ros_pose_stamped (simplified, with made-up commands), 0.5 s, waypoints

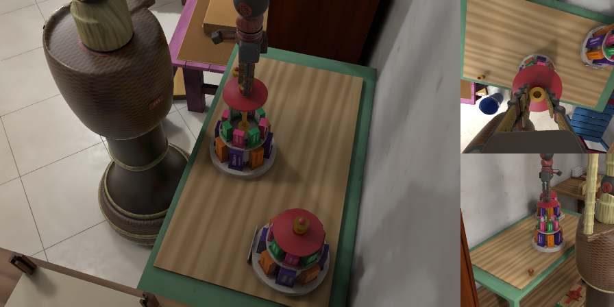R 475 127 1116, -1 0 -100, 65 -76 0, 33. Base. Camera 956 -513 1986, -35 42 -84, 76 65 0
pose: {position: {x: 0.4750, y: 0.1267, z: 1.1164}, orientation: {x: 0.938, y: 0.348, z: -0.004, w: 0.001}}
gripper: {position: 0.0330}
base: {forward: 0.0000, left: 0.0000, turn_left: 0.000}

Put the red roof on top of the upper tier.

pose: {position: {x: 0.4766, y: 0.1280, z: 1.1024}, orientation: {x: 0.938, y: 0.348, z: -0.003, w: 0.000}}
gripper: {position: 0.0314}
base: {forward: 0.0001, left: -0.0002, turn_left: 0.000}
